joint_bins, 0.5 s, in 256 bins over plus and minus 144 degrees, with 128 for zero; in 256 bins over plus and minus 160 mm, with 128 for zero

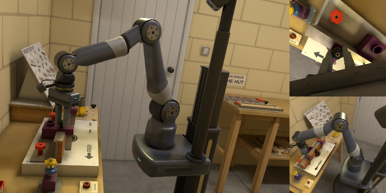R joints -14 30 79 0 71 151, 509 109 159, 0 0 -100, 68 -73 0, 26. Torso joints 485. Base. Camera 540 1042 542, -33 -91 -26, -94 30 15

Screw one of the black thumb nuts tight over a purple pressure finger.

128 128 128 128 128 128 86 128 128 128 128
